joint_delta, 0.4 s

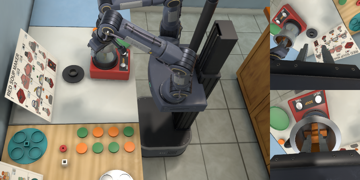R joints 108 -41 112 82 18 83 22, 440 -55 1123, 0 0 -100, 27 96 0, 20. L joints -7 14 16 58 -14 97 -29, 476 186 1300, 24 -24 -94, 71 71 0, 38. Torso joints 520. Base. Camera 442 945 2168, -11 -54 -83, -99 6 9

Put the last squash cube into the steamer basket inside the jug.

R500495501521506476494481 B500500500
